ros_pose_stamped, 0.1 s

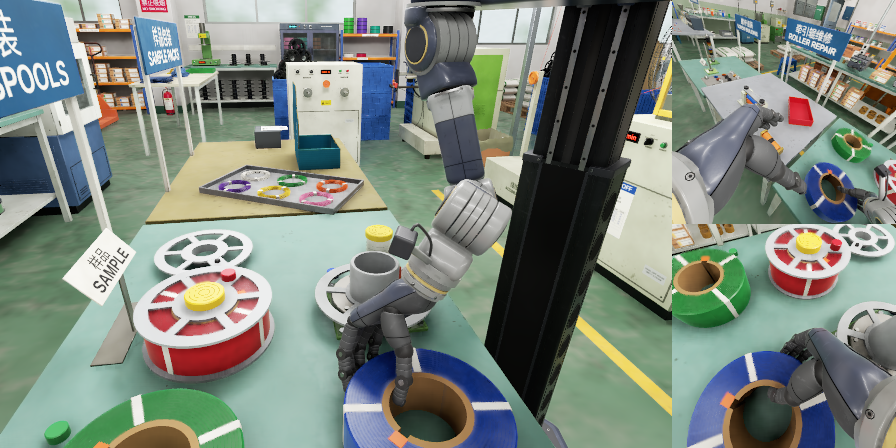R 474 17 40, 41 37 -84, 19 -93 -32, 55, tips 15 12 125, 21 82 126, 4 81 126, -12 80 122, -27 78 109. L 390 307 352, 39 -61 -69, -86 -50 -4, 96, tips 15 12 123, 21 -106 124, 4 -106 125, -13 -107 122, -28 -104 102. Base. Camera 746 247 428, -61 -67 -43, -74 67 0
right_pose: {position: {x: 0.4737, y: 0.0165, z: 0.0401}, orientation: {x: -0.957, y: -0.056, z: -0.223, w: 0.180}}
right_gripper: {position: 0.0546}
right_thumb: {thumb_x: 0.0150, thumb_y: 0.0119, thumb_z: 0.1248}
right_index: {index_x: 0.0210, index_y: 0.0816, index_z: 0.1259}
right_middle: {middle_x: 0.0041, middle_y: 0.0813, middle_z: 0.1256}
right_ring: {ring_x: -0.0124, ring_y: 0.0802, ring_z: 0.1217}
right_little: {little_x: -0.0272, little_y: 0.0784, little_z: 0.1092}
left_pose: {position: {x: 0.3900, y: 0.3065, z: 0.3521}, orientation: {x: 0.793, y: -0.465, z: 0.352, w: 0.178}}
left_gripper: {position: 0.0960}
left_thumb: {thumb_x: 0.0150, thumb_y: 0.0120, thumb_z: 0.1231}
left_index: {index_x: 0.0211, index_y: -0.1056, index_z: 0.1242}
left_middle: {middle_x: 0.0040, middle_y: -0.1062, middle_z: 0.1253}
left_ring: {ring_x: -0.0126, ring_y: -0.1069, ring_z: 0.1215}
left_little: {little_x: -0.0282, little_y: -0.1044, little_z: 0.1022}
base: {forward: 0.0000, left: 0.0000, turn_left: 0.000}

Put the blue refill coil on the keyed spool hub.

right_pose: {position: {x: 0.4736, y: 0.0169, z: 0.0401}, orientation: {x: -0.957, y: -0.056, z: -0.222, w: 0.180}}
right_gripper: {position: 0.0366}
right_thumb: {thumb_x: 0.0150, thumb_y: 0.0159, thumb_z: 0.1248}
right_index: {index_x: 0.0210, index_y: 0.0696, index_z: 0.1259}
right_middle: {middle_x: 0.0041, middle_y: 0.0823, middle_z: 0.1256}
right_ring: {ring_x: -0.0124, ring_y: 0.0682, ring_z: 0.1217}
right_little: {little_x: -0.0272, little_y: 0.0674, little_z: 0.1092}
left_pose: {position: {x: 0.3900, y: 0.3066, z: 0.3521}, orientation: {x: 0.793, y: -0.465, z: 0.352, w: 0.178}}
base: {forward: 0.0000, left: 0.0002, turn_left: 0.000}
